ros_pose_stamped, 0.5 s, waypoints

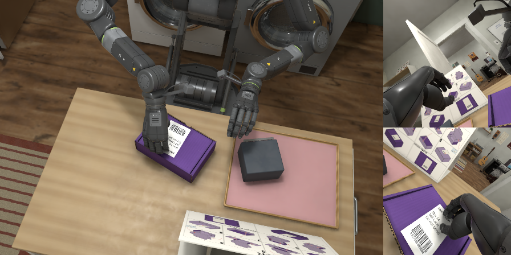R 601 12 901, 0 14 -99, 98 18 2, 20, tips 15 29 124, 21 64 125, 4 64 125, -13 65 121, -27 67 109. L 556 205 984, 86 -7 -50, -50 4 -87, 16, tips 15 -31 124, 21 -62 126, 4 -62 125, -12 -63 121, -28 -65 109. Base. Camera 1121 166 1988, -48 -7 -87, -23 97 5
right_pose: {position: {x: 0.6006, y: 0.0118, z: 0.9007}, orientation: {x: -0.637, y: -0.768, z: -0.051, w: 0.045}}
right_gripper: {position: 0.0199}
right_thumb: {thumb_x: 0.0148, thumb_y: 0.0290, thumb_z: 0.1242}
right_index: {index_x: 0.0212, index_y: 0.0642, index_z: 0.1251}
right_middle: {middle_x: 0.0041, middle_y: 0.0636, middle_z: 0.1250}
right_ring: {ring_x: -0.0126, ring_y: 0.0650, ring_z: 0.1213}
right_little: {little_x: -0.0271, little_y: 0.0672, little_z: 0.1093}
left_pose: {position: {x: 0.5559, y: 0.2054, z: 0.9839}, orientation: {x: -0.587, y: 0.636, z: -0.368, w: 0.339}}
left_gripper: {position: 0.0162}
left_thumb: {thumb_x: 0.0152, thumb_y: -0.0309, thumb_z: 0.1245}
left_index: {index_x: 0.0210, index_y: -0.0621, index_z: 0.1257}
left_middle: {middle_x: 0.0038, middle_y: -0.0620, middle_z: 0.1250}
left_ring: {ring_x: -0.0124, ring_y: -0.0625, ring_z: 0.1214}
left_little: {little_x: -0.0277, little_y: -0.0646, little_z: 0.1092}
base: {forward: 0.0000, left: 0.0000, turn_left: 0.000}

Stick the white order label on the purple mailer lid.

right_pose: {position: {x: 0.5956, y: 0.0105, z: 0.8852}, orientation: {x: -0.637, y: -0.767, z: -0.042, w: 0.058}}
right_gripper: {position: 0.0247}
right_thumb: {thumb_x: 0.0146, thumb_y: 0.0284, thumb_z: 0.1242}
right_index: {index_x: 0.0212, index_y: 0.0645, index_z: 0.1252}
right_middle: {middle_x: 0.0039, middle_y: 0.0732, middle_z: 0.1300}
right_ring: {ring_x: -0.0125, ring_y: 0.0654, ring_z: 0.1222}
left_pose: {position: {x: 0.5572, y: 0.2054, z: 0.9839}, orientation: {x: -0.588, y: 0.636, z: -0.367, w: 0.339}}
left_gripper: {position: 0.0161}
left_thumb: {thumb_x: 0.0152, thumb_y: -0.0311, thumb_z: 0.1244}
left_index: {index_x: 0.0210, index_y: -0.0619, index_z: 0.1252}
left_middle: {middle_x: 0.0039, middle_y: -0.0620, middle_z: 0.1250}
left_ring: {ring_x: -0.0123, ring_y: -0.0621, ring_z: 0.1214}
left_little: {little_x: -0.0273, little_y: -0.0646, little_z: 0.1092}
base: {forward: 0.0001, left: 0.0000, turn_left: 0.000}
